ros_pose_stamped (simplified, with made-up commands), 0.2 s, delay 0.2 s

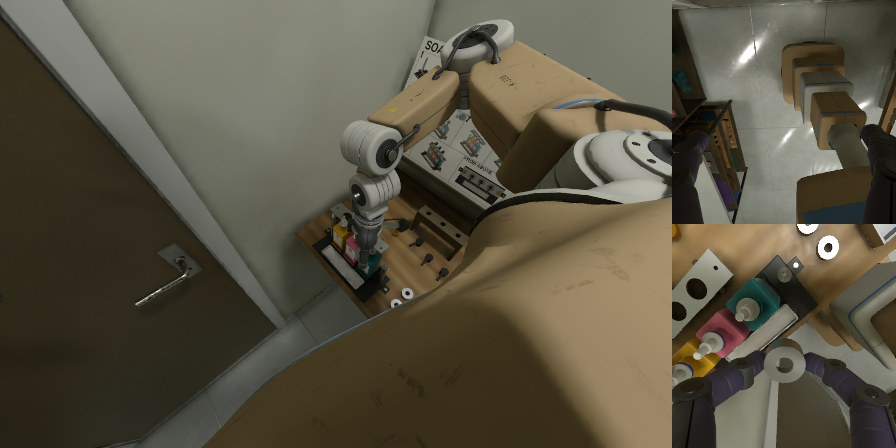R 250 -282 1042, 0 1 -100, -72 69 1, 28, tips 0 -22 146, 0 23 147. L 332 230 1363, -18 0 -98, 0 -100 0, 126, tips 0 75 146, 0 -74 147. Base. Head -40 55. Camera 71 -47 1582, 44 -37 -82, -64 -77 0
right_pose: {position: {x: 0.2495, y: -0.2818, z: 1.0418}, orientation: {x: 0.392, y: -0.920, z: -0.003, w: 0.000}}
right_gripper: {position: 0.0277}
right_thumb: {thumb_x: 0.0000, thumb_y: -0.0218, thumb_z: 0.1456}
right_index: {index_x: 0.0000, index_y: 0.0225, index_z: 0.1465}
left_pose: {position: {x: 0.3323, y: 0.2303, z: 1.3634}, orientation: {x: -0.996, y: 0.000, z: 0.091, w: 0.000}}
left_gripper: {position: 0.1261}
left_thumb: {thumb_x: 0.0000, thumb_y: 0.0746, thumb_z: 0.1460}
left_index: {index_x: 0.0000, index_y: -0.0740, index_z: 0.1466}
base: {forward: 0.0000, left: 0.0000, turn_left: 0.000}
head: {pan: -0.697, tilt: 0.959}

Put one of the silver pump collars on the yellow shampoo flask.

right_pose: {position: {x: 0.3293, y: -0.3191, z: 1.0681}, orientation: {x: 0.481, y: -0.877, z: -0.004, w: 0.000}}
right_gripper: {position: 0.0131}
right_thumb: {thumb_x: 0.0000, thumb_y: -0.0108, thumb_z: 0.1416}
right_index: {index_x: 0.0000, index_y: 0.0036, index_z: 0.1395}
left_pose: {position: {x: 0.3321, y: 0.2298, z: 1.3635}, orientation: {x: -0.996, y: 0.000, z: 0.091, w: 0.000}}
